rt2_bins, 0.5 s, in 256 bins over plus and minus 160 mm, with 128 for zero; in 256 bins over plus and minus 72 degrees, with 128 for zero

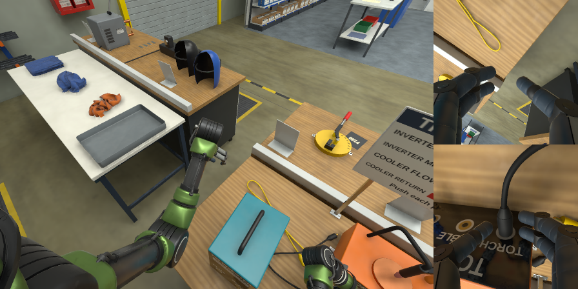R 303 -416 79, 8 -35 -93, 48 83 -27, 32, tips 0 -25 145, 12 24 146, -12 24 146. L 621 96 311, 23 -37 -90, 16 93 -34, 27, tips 0 23 146, 12 -21 146, -12 -22 147. Base. Camera 111 13 978, 66 11 -74, 17 -99 0

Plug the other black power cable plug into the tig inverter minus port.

0 161 165 182 140 111 111 178 128 124 128 128 132 128 128 133 128 128 128 128 128 128 128 202 128 128 128 128 128 128 128 128 128 128 128 128
